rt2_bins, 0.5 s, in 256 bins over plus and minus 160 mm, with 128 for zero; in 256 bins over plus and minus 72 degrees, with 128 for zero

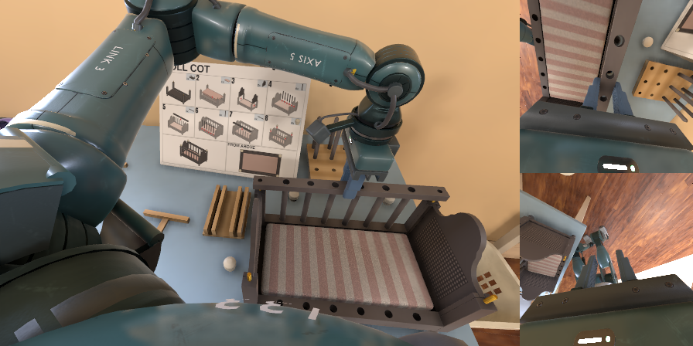R 409 -327 300, -24 6 -97, -25 -97 0, 35. L 437 91 177, 0 1 -100, 86 52 1, 23. Base. Head 36 45. Camera 95 48 513, 57 42 -71, 59 -81 0

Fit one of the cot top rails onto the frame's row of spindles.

0 128 128 128 128 128 128 175 128 128 117 128 128 128 254 128 128 128 128 128
